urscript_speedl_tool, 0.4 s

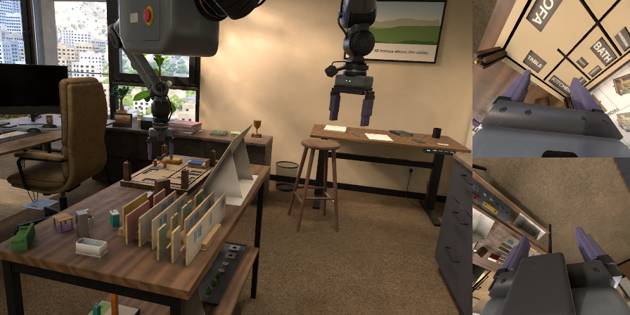R 332 142 1051, 0 100 0, 63 0 -78, 94. L -307 414 1546, 0 100 0, 96 0 26, 78. Base. Camera 544, 1 25 97, 100 -5 0

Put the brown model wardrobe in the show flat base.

speedl(in_tool([0.000, 0.000, 0.000, 0.00, 0.00, 0.00]), a=5) # right
rq_move(0) # right
speedl(in_tool([-0.233, -0.017, -0.006, 0.01, -0.01, -0.62]), a=5) # left
rq_move(42) # left
set_base([0.000, 0.000, 0.000])
